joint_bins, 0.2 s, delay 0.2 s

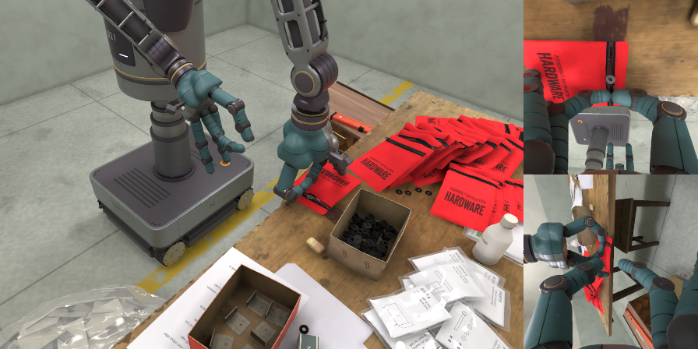R joints -36 94 23 108 -19 -45 134, 195 610 89, -3 88 -47, 1 -47 -88, 29, tips 0 -30 232, 37 164 207, 0 28 235, -37 164 206. L joints 56 45 -27 98 25 23 84, 174 813 9, -7 0 -100, 100 -3 -7, 0, tips 0 16 209, 37 -144 223, 0 -12 211, -37 -140 224. Torso joints 187. Camera 825 1182 691, -60 -47 -65, -65 76 5

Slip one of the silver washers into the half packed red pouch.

128 128 128 128 128 128 128 37 128 128 128 128 128 128 128 128 128 128 128 128 131 124 131 130 129 128 124 0 128 128 128 128 132 130 128 128 128 128 131 129 128
